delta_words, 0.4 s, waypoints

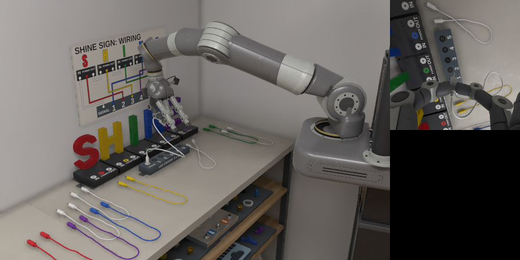R -128 621 1534, 12 99 1, 60 -6 -80, 4, tips 0 -18 159, 30 126 156, 0 10 161, -30 125 156. Base. Camera 804, 0 40 92, 100 1 0

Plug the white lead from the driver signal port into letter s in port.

R left 111 down 2 near 89 tipnear 11 cw 9 tipleft 22 close 4t500525481i500500500m500464469r500500500 B500500500
